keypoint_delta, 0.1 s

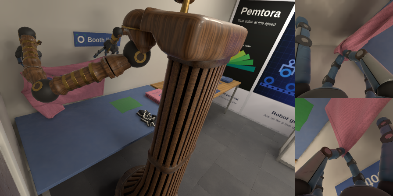R -333 363 1423, -40 81 42, -55 -58 60, 0, tips 0 -9 179, 116 0 177, 1 11 180, -116 0 177. L -767 405 1024, -40 82 42, 73 1 69, 0, tips 0 8 178, 123 0 175, 0 -11 179, -116 0 177. Base. Camera 1703, 7 47 88, 99 -14 0

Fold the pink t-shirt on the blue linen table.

R514520485503503497508509493t500532476i500500500m500454460r500500500 L513521485502505493509506499t500469476i507500495m500544462r500500500 B500500500
